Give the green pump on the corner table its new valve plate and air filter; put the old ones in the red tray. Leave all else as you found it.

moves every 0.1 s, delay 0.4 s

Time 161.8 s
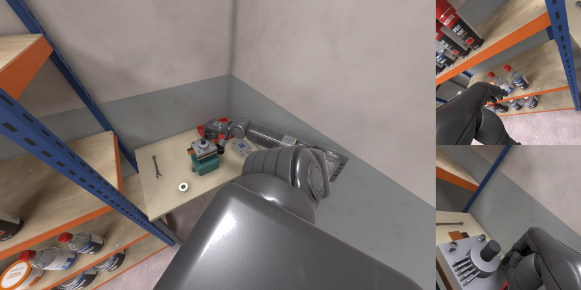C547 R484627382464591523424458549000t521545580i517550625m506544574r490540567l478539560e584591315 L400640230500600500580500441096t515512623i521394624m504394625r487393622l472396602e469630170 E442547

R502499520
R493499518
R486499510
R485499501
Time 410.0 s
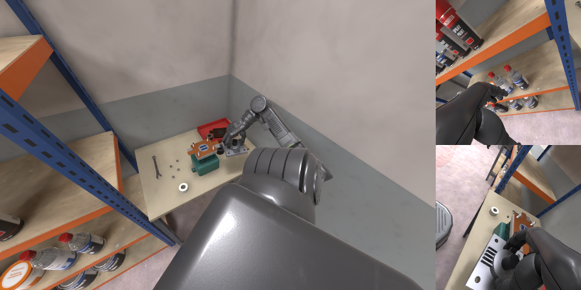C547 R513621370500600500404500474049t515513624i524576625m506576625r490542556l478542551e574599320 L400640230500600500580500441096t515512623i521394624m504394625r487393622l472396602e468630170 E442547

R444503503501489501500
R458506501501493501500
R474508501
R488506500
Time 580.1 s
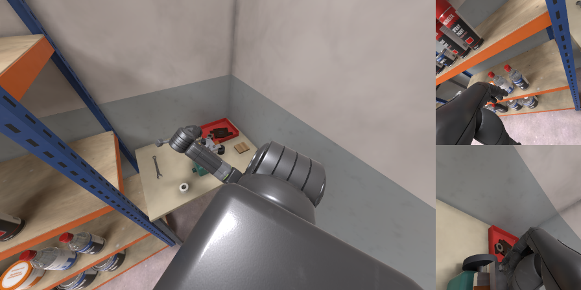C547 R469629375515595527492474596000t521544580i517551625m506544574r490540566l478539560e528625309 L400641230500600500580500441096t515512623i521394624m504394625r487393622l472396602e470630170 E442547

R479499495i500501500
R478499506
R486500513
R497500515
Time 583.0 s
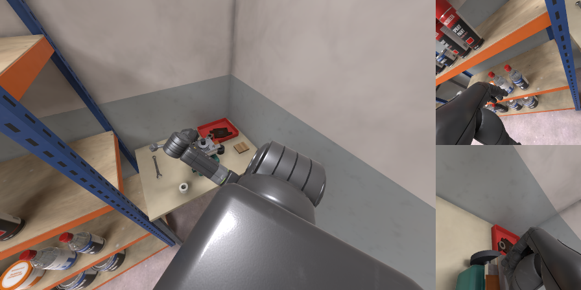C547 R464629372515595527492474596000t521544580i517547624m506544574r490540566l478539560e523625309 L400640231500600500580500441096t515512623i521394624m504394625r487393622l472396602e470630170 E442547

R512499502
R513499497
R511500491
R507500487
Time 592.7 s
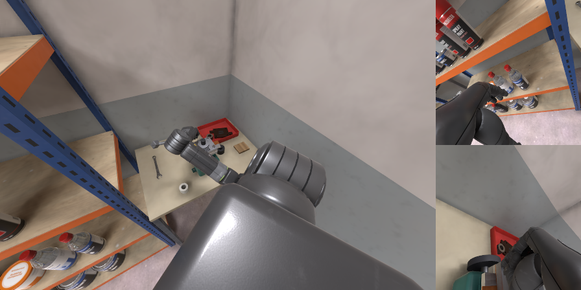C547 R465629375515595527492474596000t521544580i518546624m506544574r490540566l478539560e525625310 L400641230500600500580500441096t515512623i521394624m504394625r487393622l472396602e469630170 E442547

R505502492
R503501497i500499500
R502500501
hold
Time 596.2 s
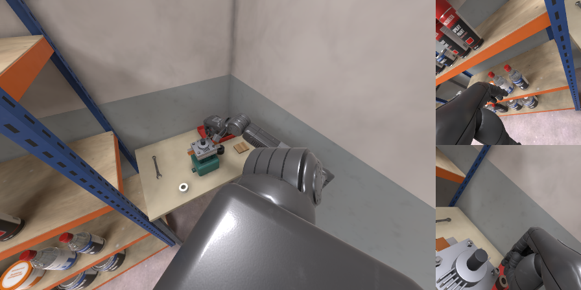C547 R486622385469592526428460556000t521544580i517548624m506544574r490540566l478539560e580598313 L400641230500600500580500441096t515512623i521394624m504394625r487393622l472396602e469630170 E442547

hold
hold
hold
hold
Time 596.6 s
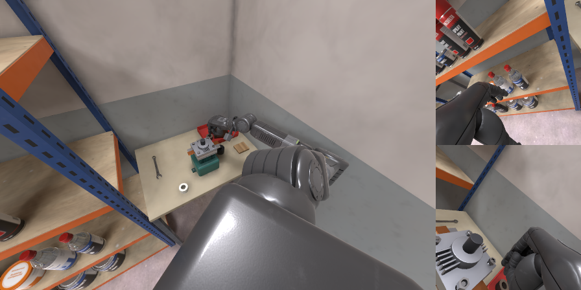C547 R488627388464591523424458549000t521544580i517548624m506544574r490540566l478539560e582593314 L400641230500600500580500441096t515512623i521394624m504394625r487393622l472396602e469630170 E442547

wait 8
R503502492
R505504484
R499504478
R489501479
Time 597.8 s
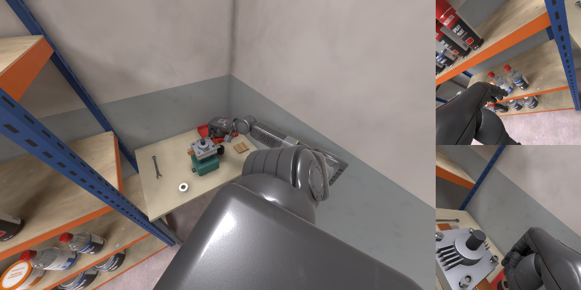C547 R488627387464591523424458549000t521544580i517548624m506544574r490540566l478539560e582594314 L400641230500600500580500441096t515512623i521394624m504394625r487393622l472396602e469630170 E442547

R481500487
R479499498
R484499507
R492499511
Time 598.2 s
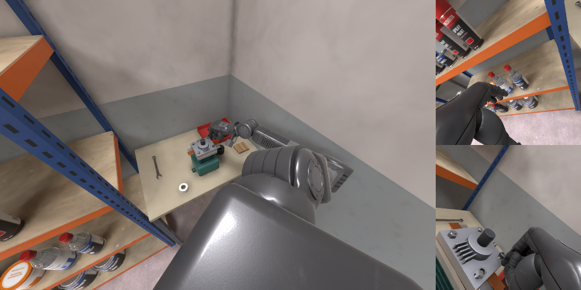C547 R488628381464591523424458549000t521544580i517548624m506544574r490540566l478539560e583596309 L400641230500600500580500441096t515512623i521394624m504394625r487393622l472396602e469630170 E442547

R498499513
R501499513
R505499511
R509500509
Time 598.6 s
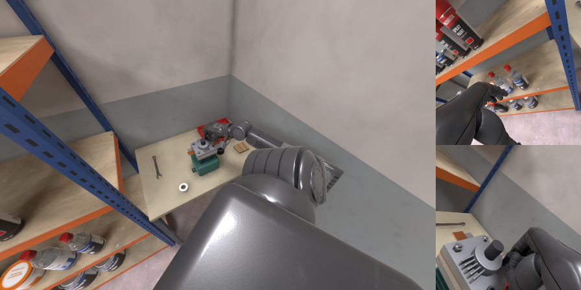C547 R483629382464591523424458549000t521544580i517548625m506544574r490540566l478539560e580599312 L400641230500600500580500441096t515512623i521394624m504394625r487393622l472396602e469630170 E442547

R512500503
R513500498i501496499
R513499492
R510499488i501496499
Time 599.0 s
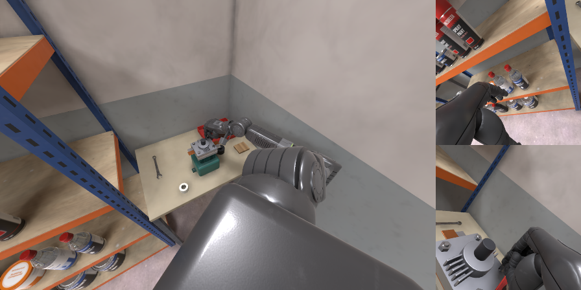C547 R485628386464591523424458549000t521544580i517551625m506544574r490540566l478539560e580596314 L400641230500600500580500441096t515512623i521394624m504394625r487393622l472396602e469630170 E442547

R501499483i500498499
R489499482i499500500
R481500489
R480500498i500502501
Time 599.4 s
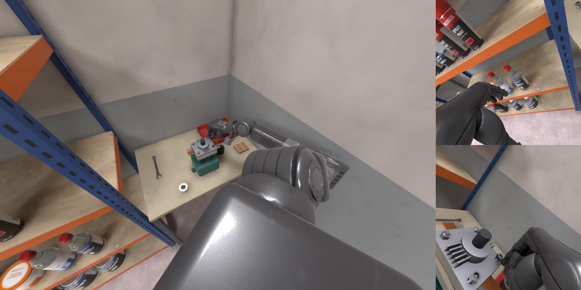C547 R489629384464591523424458549000t521544580i518547624m506544574r490540566l478539560e583594311 L400641230500600500580500441096t515512623i521394624m504394625r487393622l472396602e469630170 E442547

R485500507
R492499511
R497499513
R500499513
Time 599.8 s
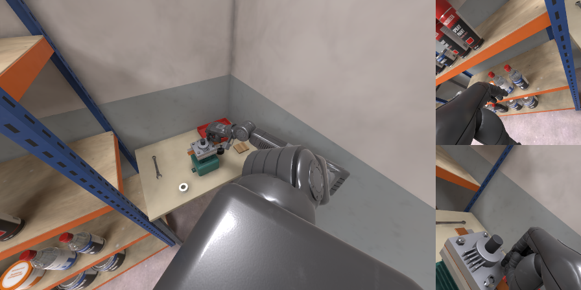C547 R484629380464591523424458549000t521544580i517547624m506544574r490540566l478539560e581598310 L400641231500600500580500441096t515512623i521394624m504394625r487393622l472396602e469630170 E442547

R505499513i499502501
R510499510
R512500503
R513500497i500498499
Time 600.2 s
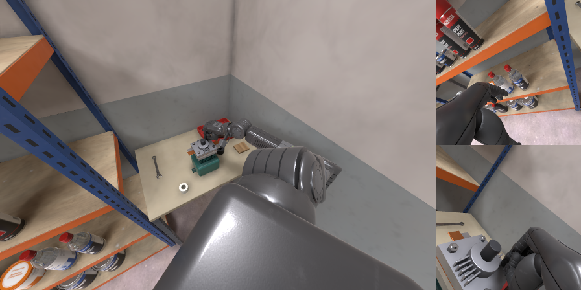C547 R483629384464591522424458549000t521544580i518547624m506544574r490540566l478539560e579598314 L400641231500600500580500441096t515512623i521394624m504394625r487393622l472396602e469630171 E442547

R512499492
R510499488
R500499484i500498500
R489499482
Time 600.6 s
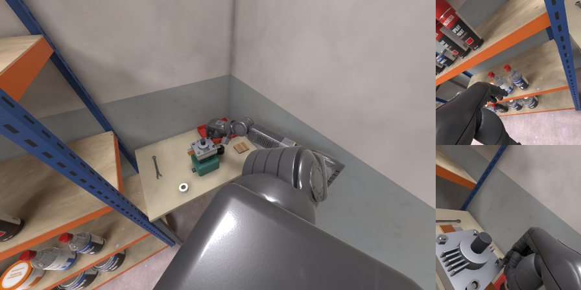C547 R487629386464591523424458549000t521544580i517551626m506544574r490540566l478539560e581595313 L400640230500600500580500441096t515512623i521394624m504394625r487393622l472396602e469630170 E442547

R481500489i500499500
R480500499
R485499507
R492499511
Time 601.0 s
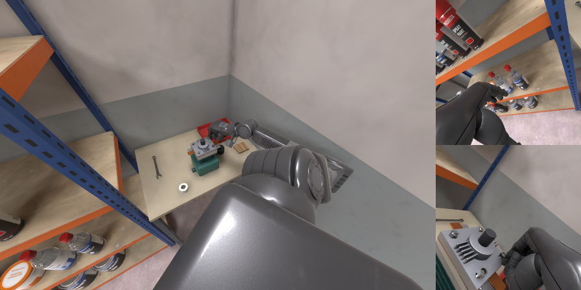C547 R488629380464591523424458549000t521544580i517548625m506544574r490540566l478539560e583596309 L400641230500600500580500441096t515512623i521394624m504394625r487393622l472396602e469630170 E442547

R497499513
R500499512
R505499511
R510499509
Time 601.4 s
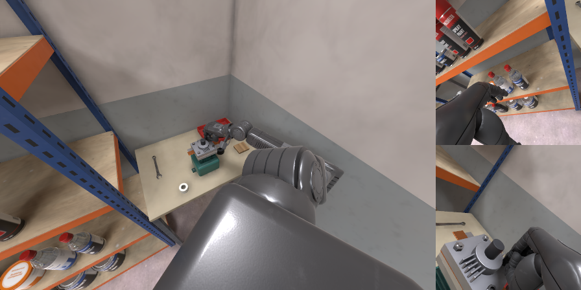C547 R483629382464591523424458549000t521544580i517548625m506544574r490540566l478539560e580599312 L400641230500600500580500441096t515512623i521394624m504394625r487393622l472396602e469630170 E442547

R512500504
R513500498i501496499
R513499492i501495499
R511499487
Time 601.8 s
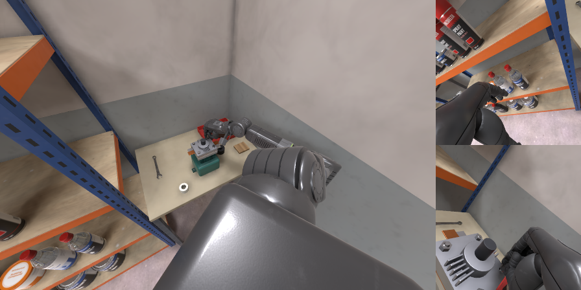C547 R485629386464591523424458549000t521544580i517551626m506544574r490540566l478539560e580596314 L400641230500600500580500441096t515512623i521394624m504394625r487393622l472396602e469630170 E442547

R500499484
R489500482i500501500
R481500489
R480500498
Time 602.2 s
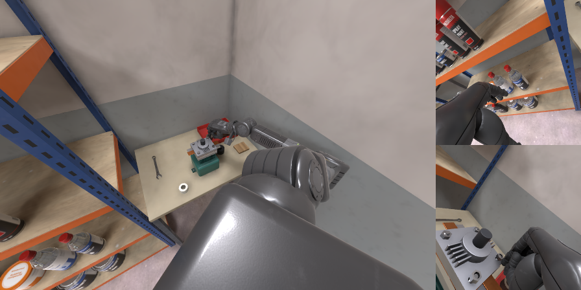C547 R490629384464591523424458549000t521544580i518546624m506544574r490540566l478539560e583594311 L400641230500600500580500441096t515512623i521394624m504394625r487393622l472396602e469630170 E442547

R485499507i500499500
R492499511
R497499513
R500499513i500501500
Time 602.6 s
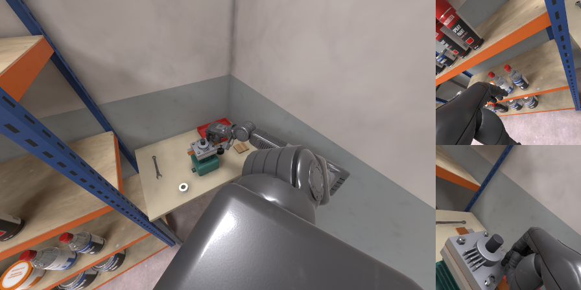C547 R485629380464591523424458549000t521544580i518547624m506544574r490540566l478539560e581599310 L400641231500600500580500441096t515512623i521394624m504394625r487393622l472396602e469630170 E442547

R505499512i499502501
R510499510
R513500503i499501501
R513500497i500499500
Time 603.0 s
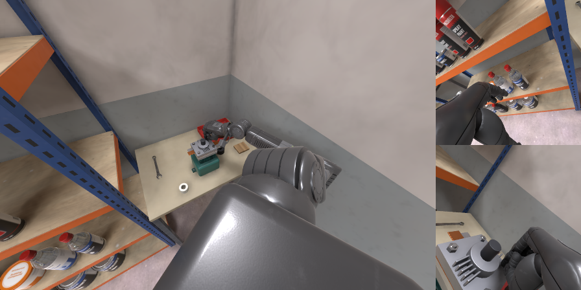C547 R483629384464591522424458549000t521544580i518547624m506544574r490540566l478539560e579598314 L400641231500600500580500441096t515512623i521394624m504394625r487393622l472396602e469630170 E442547

R512499492i500498499e511493491
R510499488i501496499
R500499484i500496499
R489499482i500499500
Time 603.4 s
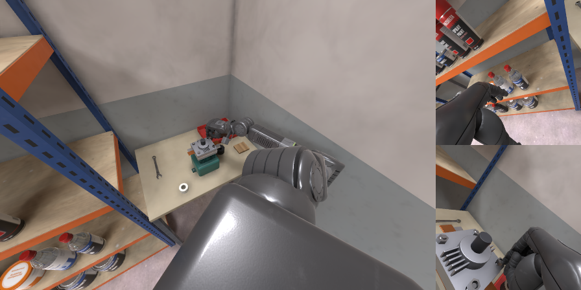C547 R488629385464591523424458549000t521544580i517552626m506544574r490540566l478539560e581595313 L400640230500600500580500441096t515512623i521394624m504394625r487393622l472396602e469630170 E442547

R481500489
R480500498
R485499507
R492499511
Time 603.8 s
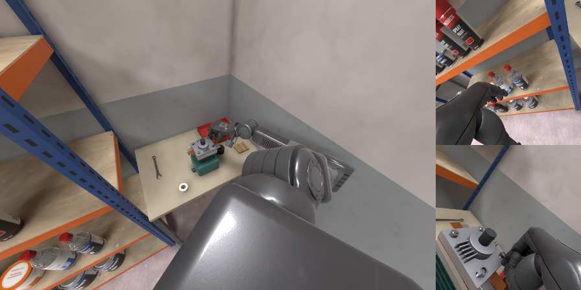C547 R487629380464591523424458549000t521544580i517548625m506544574r490540566l478539560e583595309 L400640230500600500580500441096t515512623i521394624m504394625r487393622l472396602e469630170 E442547

R498499513
R500499513
R505499512
R509500509
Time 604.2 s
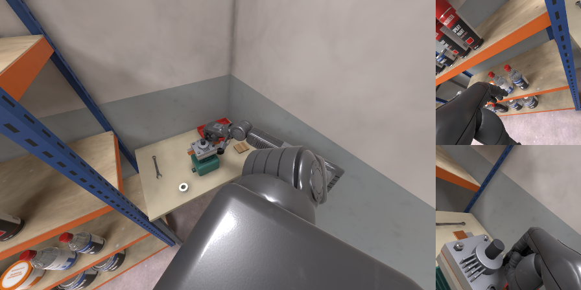C547 R483629382464591523424458549000t521544580i517548625m506544574r490540566l478539560e580598312 L400640230500600500580500441096t515512623i521394624m504394625r487393622l472396602e469630170 E442547

R512500503i500498499
R512500498i501496499
R508499499i501496499
R502499502
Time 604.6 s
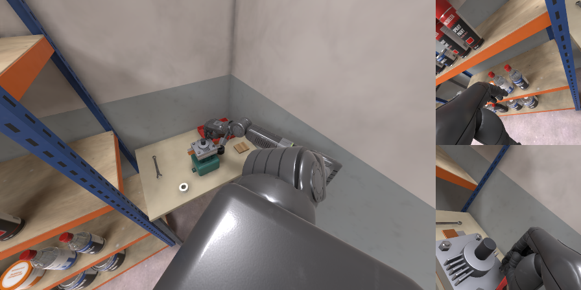C547 R485629386464591523424458549000t521544580i517551626m506544574r490540566l478539560e580596315 L400640230500600500580500441096t515512623i521394624m504394625r487393622l472396602e469630170 E442547

Ri500497499
Ri499500500
R499500501i500501500
hold
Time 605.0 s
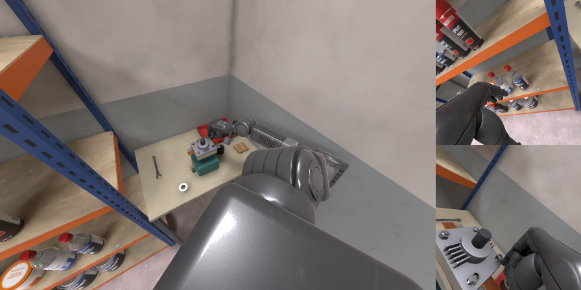C547 R488629386464591523424458549000t521544580i518547624m506544574r490540566l478539560e582594314 L400640230500600500580500441096t515512623i521394624m504394625r487393622l472396602e469630170 E442547

hold
R504499492
R507499485
R500499479
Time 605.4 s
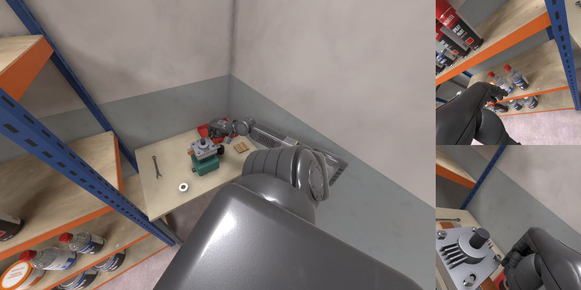C547 R488629387464591523424458549000t521544580i518546624m506544574r490540566l478539560e582594314 L400640230500600500580500441096t515512623i521394624m504394625r487393622l472396602e469630170 E442547

R489498479i499502501
R481499487
R480500498
R484500507
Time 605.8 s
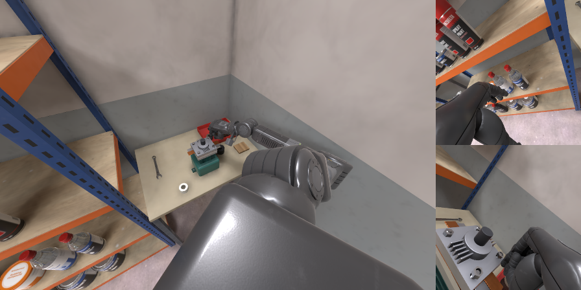C547 R490629382464591523424458549000t521544580i518545624m506544574r490540566l478539560e584594310 L400640230500600500580500441096t515512623i521394624m504394625r487393622l472396602e469630170 E442547

R492499512
R498499513
R500499513
R505499512i500502501
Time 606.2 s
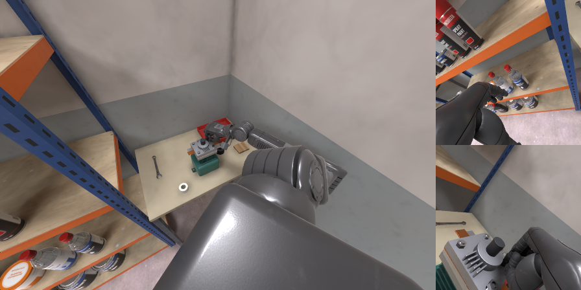C547 R483629380464591523424458549000t521544580i517547624m506544574r490540566l478539560e580598311 L400640231500600500580500441096t515512623i521394624m504394625r487393622l472396602e469630170 E442547

R510499510
R513500503i500499500
R513500497
R512500491i500496499
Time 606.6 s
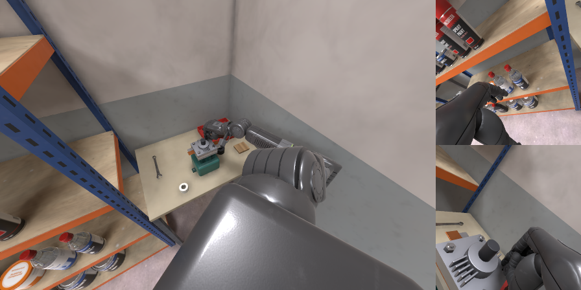C547 R484628386464591523424458549000t521544580i517550625m506544574r490540566l478539560e580596315 L400640230500600500580500441096t515512623i521394624m504394625r487393622l472396602e469630170 E442547

R510499488i501496499
R500499484
R489499483i500501500
R481499489i500501500
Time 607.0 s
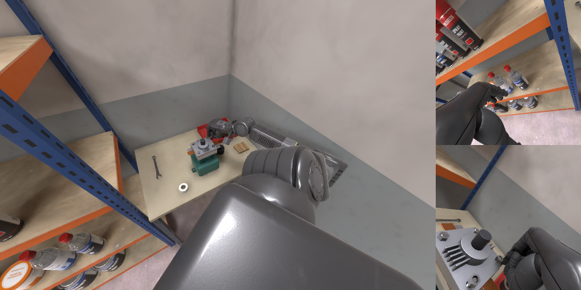C547 R488629385464591523424458549000t521544580i517548625m506544574r490540566l478539560e583594312 L400640230500600500580500441096t515512623i521394624m504394625r487393622l472396602e469630170 E442547

R480499498
R485499507
R491500511i499502501
R497499513
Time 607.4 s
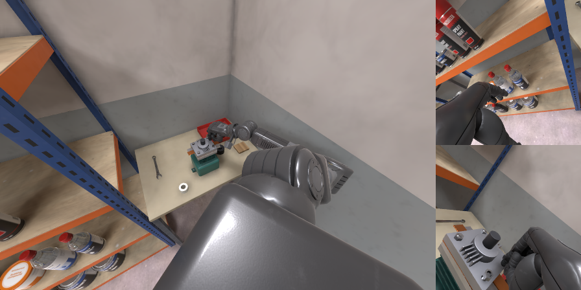C547 R487629380464591523424458549000t521544580i518546624m506544574r490540566l478539560e582597309 L400640230500600500580500441096t515512623i521394624m504394625r487393622l472396602e469630170 E442547

R500499513
R505499512
R510500509
R512500503
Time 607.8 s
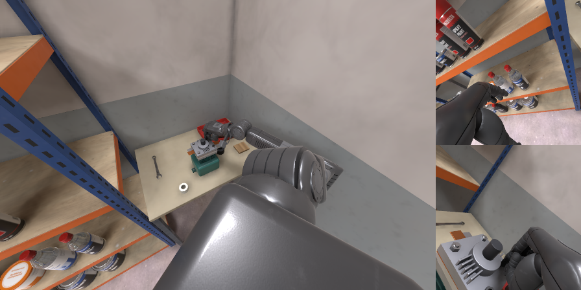C547 R483629383464591523424458549000t521544580i517548624m506544574r490540566l478539560e580598313 L400640230500600500580500441096t515512623i521394624m504394625r487393622l472396602e469630170 E442547

R513500497i500497499
R513499491
R511499488
R500499484i501497499
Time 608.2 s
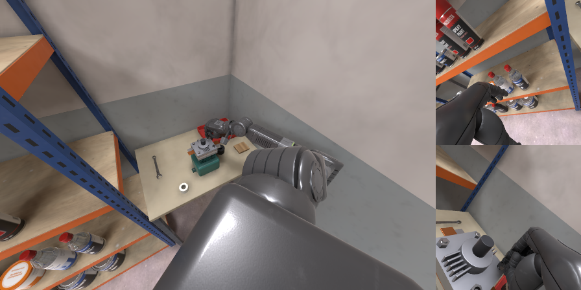C547 R486629386464591523424458549000t521544580i517551626m506544574r490540566l478539560e581595314 L400640230500600500580500441096t515512623i521394624m504394625r487393622l472396602e469630170 E442547

R489500482i500499500
R481500489
R480500498
R485499507
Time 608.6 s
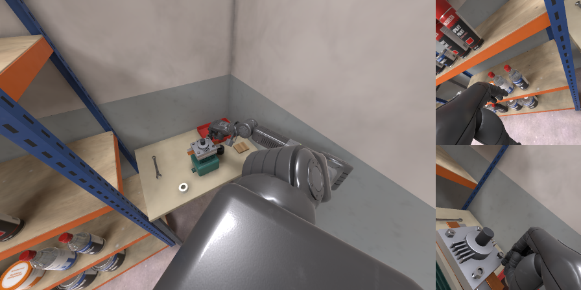C547 R489629381464591523424458549000t521544580i517548624m506544574r490540566l478539560e584594310 L400640230500600500580500441096t515512623i521394624m504394625r487393622l472396602e469630170 E442547

R492499511
R498499513
R500499513
R505499513
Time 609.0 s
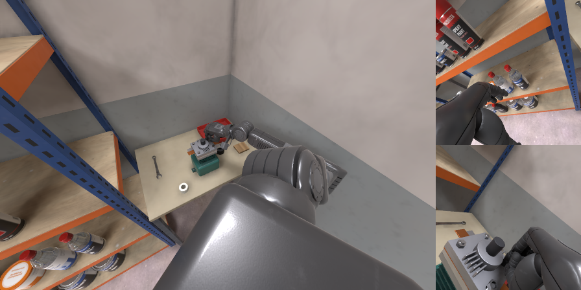C547 R483629380464591523424458549000t521544580i517547624m506544574r490540566l478539560e580598311 L400640230500600500580500441096t515512623i521394624m504394625r487393622l472396602e469630170 E442547

R510499511i500502501
R513500504
R514500498
R513499492i500497499
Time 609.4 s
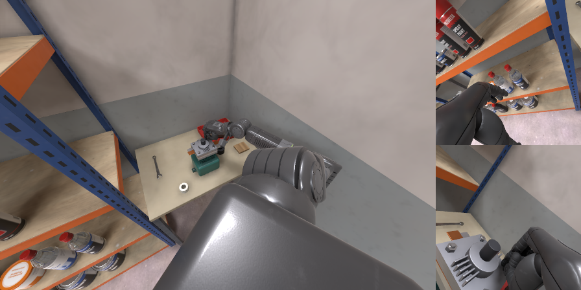C547 R484629386464591523424458549000t521544580i517550625m506544574r490540566l478539560e580597315 L400641231500600500580500441096t515512623i521394624m504394625r487393622l472396602e469630170 E442547

R510499488i500497499
R500499483i500497499
R489499482
R481499489i500499500
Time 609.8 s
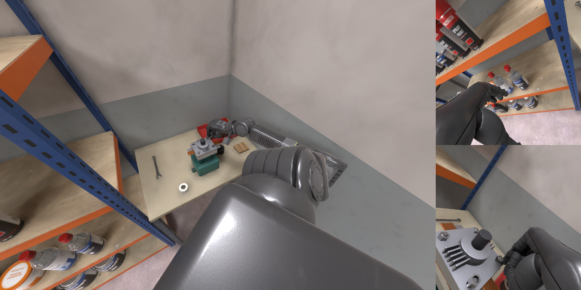C547 R488629385464591523424458549000t521544580i517550625m506544574r490540566l478539560e583594312 L400640230500600500580500441096t515512623i521394624m504394625r487393622l472396602e469630170 E442547

R480500498
R485499507
R492499511
R498499513
